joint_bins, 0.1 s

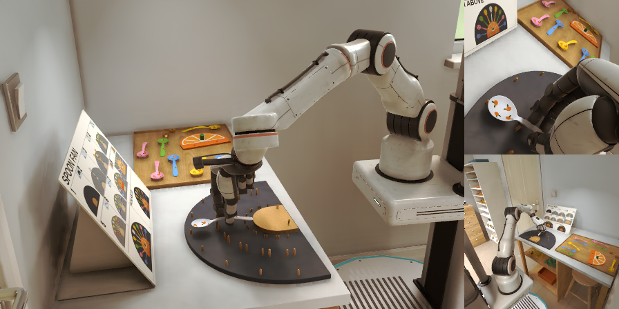R joints -37 43 65 -69 110 87, 641 280 55, 0 -1 -100, 18 -98 1, 7, tips 21 52 176, 33 81 178, 9 80 178, -14 61 80, -31 60 72. Torso joints 387. Base. Camera 732 1252 627, -10 -91 -39, -99 12 -2

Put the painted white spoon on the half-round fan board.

128 125 133 130 123 130 0 128 128 128 128 128 128 128 128 128 128 128 128 128 128 128 128 128 128 128
